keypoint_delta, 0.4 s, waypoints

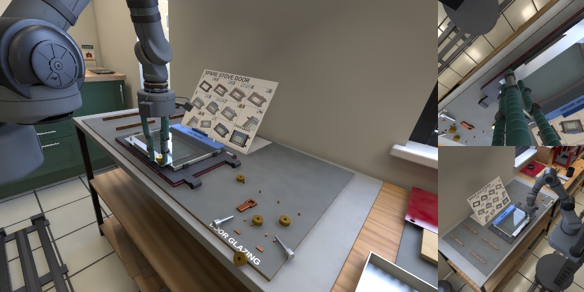R -161 321 587, 0 100 0, -76 0 65, 32. Base. Camera 385, 3 43 90, 100 -7 0

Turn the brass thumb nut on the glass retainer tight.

R500499500483500511517500492 B500499500
